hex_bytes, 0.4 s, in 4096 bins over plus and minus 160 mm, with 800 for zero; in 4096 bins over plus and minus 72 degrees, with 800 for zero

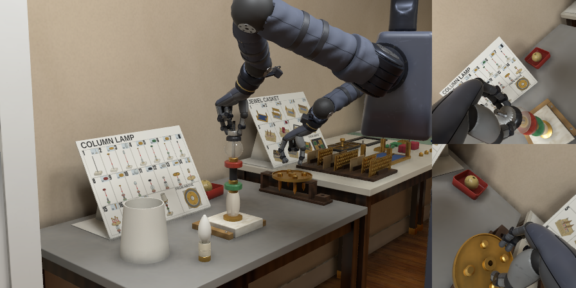R 276 428 1951, 0 100 0, -81 0 59, 43, tips 15 18 125, 24 76 125, 6 76 125, -10 40 66, -21 39 60. L 54 263 1598, 0 100 -1, 69 -1 -73, 25, tips 16 -27 124, 24 -66 125, 6 -67 125, -10 -41 57, -22 -41 51. Base. Camera 560, 0 19 98, 100 0 0

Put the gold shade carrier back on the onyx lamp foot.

8008008008008008008B18008008008008008008008008008008008008008008007FE8028008007FBB0DE667F07F97FE8008008008008008008057EC7F1800800800800800800
